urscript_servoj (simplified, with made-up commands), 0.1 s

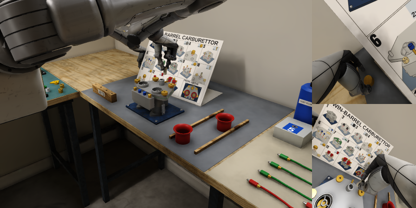R joints 96 32 -100 107 53 -70 108, 657 45 189, 0 0 -100, 100 0 0, 2, tips 16 37 134, 17 62 135, 7 49 68, -11 46 60. L joints 76 45 -109 48 100 -22 24, 852 424 41, 0 0 -100, -100 1 0, 27, tips 14 -20 134, 16 -81 135, 7 -47 80, -11 -43 71. Torso joints 762. Base. Camera -51 -726 537, 58 68 -45, 76 -65 -2
right: servoj([1.6784, 0.5629, -1.7411, 1.8664, 0.9233, -1.2204, 1.8845])
right: rq_move(250)
right: set_thumb([0.016, 0.037, 0.134])
right: set_index([0.017, 0.062, 0.135])
right: set_middle([0.007, 0.049, 0.068])
right: set_ring([-0.011, 0.046, 0.060])
left: servoj([1.3255, 0.7868, -1.9031, 0.8426, 1.7518, -0.3853, 0.4123])
left: rq_move(188)
left: set_thumb([0.014, -0.020, 0.134])
left: set_index([0.016, -0.081, 0.135])
left: set_middle([0.007, -0.047, 0.080])
left: set_ring([-0.011, -0.043, 0.071])
set_torso([0.762])
set_base([0.000, 0.000, 0.0000])

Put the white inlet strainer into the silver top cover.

right: servoj([1.6626, 0.5274, -1.7419, 1.8569, 0.9071, -1.2351, 1.9090])
right: rq_move(255)
right: set_thumb([0.016, 0.042, 0.133])
right: set_index([0.018, 0.058, 0.134])
right: set_middle([0.007, 0.049, 0.069])
right: set_ring([-0.011, 0.046, 0.061])
left: servoj([1.3275, 0.7865, -1.9069, 0.8447, 1.7486, -0.3843, 0.4180])
left: rq_move(189)
left: set_thumb([0.013, -0.020, 0.134])
left: set_middle([0.007, -0.047, 0.081])
set_base([0.000, 0.000, -0.0002])
